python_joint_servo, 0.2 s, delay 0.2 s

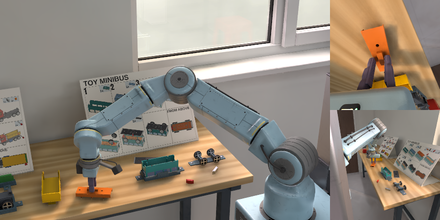R joints -122 -65 -130 77 -73 73 5, 580 -339 38, 0 -1 -100, 43 90 -1, 22. Torso joints 503. Camera 876 1131 1016, -32 -85 -43, -94 35 0
arm.servo_j([-2.122, -1.138, -2.265, 1.349, -1.275, 1.266, 0.091])
arm.gripper.move(0.022)
torso.move(0.503)

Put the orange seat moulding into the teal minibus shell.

arm.servo_j([-2.120, -1.144, -2.267, 1.348, -1.278, 1.260, 0.092])
